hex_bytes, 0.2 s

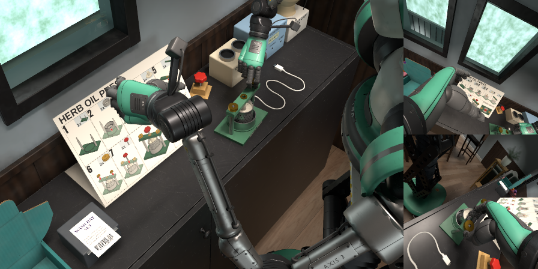R 170 1007 1123, -1 100 1, -31 0 -95, 27, tips 15 27 124, 24 68 125, 6 70 125, -10 40 66, -21 39 60. L -98 606 662, 15 55 82, 99 -6 -14, 96, tips 15 12 123, 21 -106 124, 4 -106 125, -13 -107 122, -28 -104 102. Base. Camera 1150, 0 75 66, 100 0 0

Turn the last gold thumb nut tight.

7FA80F8047F3803D35E7480084A7EE7F47C77F48017C47F88008007DF8048027E0800800800800800800000800800800800800800800800800800800800800800800800800800
